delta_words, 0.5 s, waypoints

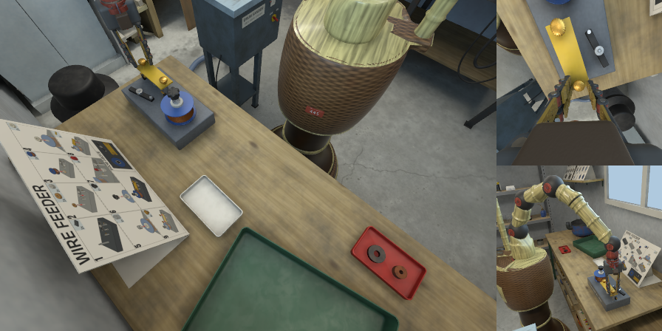R -341 543 649, -1 100 0, -86 0 -50, 34. Camera 1438, 2 90 44, 100 -2 0

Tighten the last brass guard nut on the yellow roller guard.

R right 0 ccw 35 close 20
